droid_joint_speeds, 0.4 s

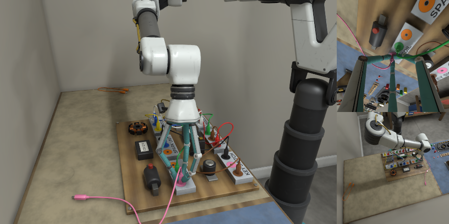R joints 87 37 -112 102 -102 51 90, 487 -29 37, 16 24 -96, -93 36 -6, 6, tips 0 -11 198, 7 4 198, -8 3 198. Torso joints 461. Base. Camera 785 384 474, -48 -76 -44, -85 53 0

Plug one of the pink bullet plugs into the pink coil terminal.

[0.00, 0.00, 0.00, 0.01, -0.01, 0.01, 0.01, 0.98, 0.000, -0.016, 0.006, 0.018, 0.012, 0.009, -0.018, 0.009, 0.009, 0.000, 0.000, 0.000, 0.000]
